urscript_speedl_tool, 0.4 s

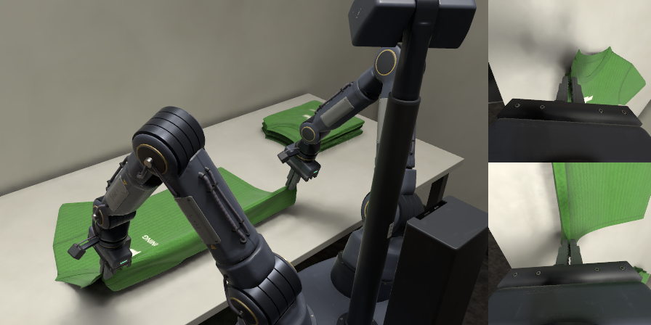R 176 852 1375, -20 95 23, -64 -30 71, 4. L -286 853 963, -20 95 22, -64 -30 71, 6. Base. Camera 961, 2 49 87, 100 -4 0

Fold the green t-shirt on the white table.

speedl(in_tool([0.000, -0.082, 0.040, -0.11, -0.01, 0.00]), a=5) # right
rq_move(255) # right
speedl(in_tool([-0.001, -0.084, 0.041, -0.12, -0.01, -0.01]), a=5) # left
rq_move(248) # left
set_base([0.000, 0.000, 0.000])
